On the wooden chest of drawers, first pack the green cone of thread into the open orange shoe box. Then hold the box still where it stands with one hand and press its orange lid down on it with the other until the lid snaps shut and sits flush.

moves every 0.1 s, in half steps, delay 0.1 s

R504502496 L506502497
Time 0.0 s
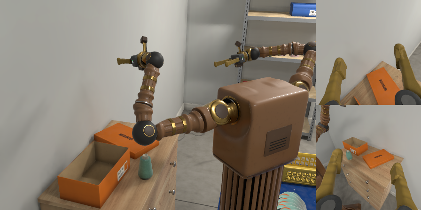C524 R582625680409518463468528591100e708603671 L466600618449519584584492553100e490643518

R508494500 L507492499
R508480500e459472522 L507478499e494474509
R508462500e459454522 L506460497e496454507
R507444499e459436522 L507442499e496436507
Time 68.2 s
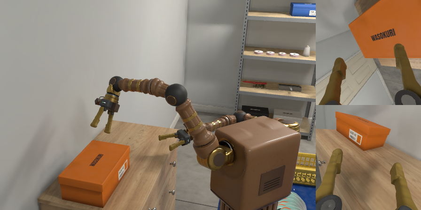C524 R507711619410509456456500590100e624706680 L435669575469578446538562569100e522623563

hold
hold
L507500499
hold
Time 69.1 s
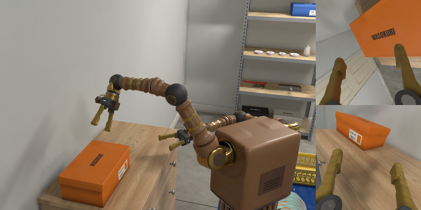C524 R507711619410509456456500590100e624706680 L435667575469578446538562569100e522623563

done
